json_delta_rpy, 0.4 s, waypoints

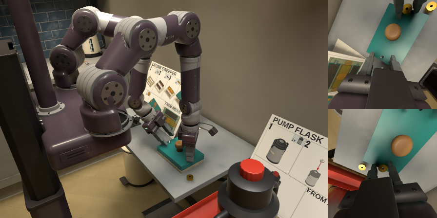R 374 -151 55, 0 -1 -100, 74 68 0, 33. L 358 -5 64, 44 -31 -84, -88 -35 -33, 45. Base. Camera -107 -775 673, 45 76 -46, 85 -53 -5

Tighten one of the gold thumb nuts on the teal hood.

{"right": {"position": {"x": 0.9, "y": 0.7, "z": 0.2}, "rotation": {"roll": 0.0, "pitch": 0.2, "yaw": 43.8}}, "left": {"position": {"x": 0.4, "y": -0.4, "z": -2.7}, "rotation": {"roll": 0.1, "pitch": -0.2, "yaw": 0.0}, "grip": 0.49}, "base": {"forward": 0.1, "left": 0.0, "turn_left": 0.0}}
